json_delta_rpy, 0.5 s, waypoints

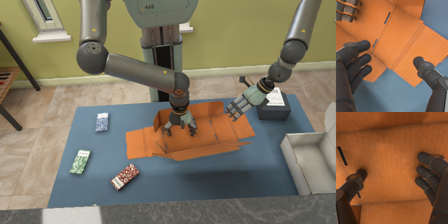R 449 5 20, -1 1 -100, -1 100 1, 81, tips 0 -51 145, 23 47 147, 0 48 147, -23 47 146. L 454 250 100, -1 -50 -87, -44 78 -44, 68, tips 0 45 145, 23 -42 146, 0 -42 146, -23 -41 147. Base. Camera 1023 -92 858, -64 5 -77, 15 99 -6

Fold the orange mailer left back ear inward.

{"right": {"position": {"x": -0.7, "y": 0.9, "z": -1.7}, "rotation": {"roll": 0.2, "pitch": 0.2, "yaw": -0.1}, "grip": 0.63, "thumb": {"thumb_x": 0.0, "thumb_y": 1.6, "thumb_z": 0.0}, "index": {"index_x": 0.0, "index_y": -0.3, "index_z": 0.0}, "middle": {"middle_x": 0.0, "middle_y": -0.2, "middle_z": 0.0}, "ring": {"ring_x": 0.0, "ring_y": 1.7, "ring_z": 0.0}}, "left": {"position": {"x": 17.1, "y": -4.9, "z": -0.9}, "rotation": {"roll": -4.3, "pitch": 35.1, "yaw": 41.3}, "grip": 0.55, "thumb": {"thumb_x": 0.0, "thumb_y": 0.1, "thumb_z": 0.0}, "index": {"index_x": 0.0, "index_y": -0.9, "index_z": 0.0}, "middle": {"middle_x": 0.0, "middle_y": -0.9, "middle_z": 0.0}, "ring": {"ring_x": 0.0, "ring_y": -0.9, "ring_z": 0.0}}, "base": {"forward": 0.0, "left": 0.2, "turn_left": 0.0}}
